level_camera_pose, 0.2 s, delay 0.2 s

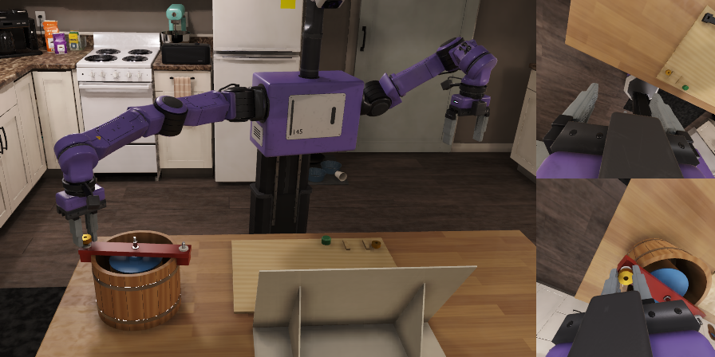R -407 630 1026, -3 100 0, 68 2 73, 25. L 562 475 1355, 0 100 0, -94 0 -34, 94. Base. Camera 1695, 1 41 91, 100 -3 0
R398658506497600500568502573025 L640619589500600500406500466094 B500500500

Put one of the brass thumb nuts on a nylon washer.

R398658507499600502596501471020 L641619589500600500406500466094
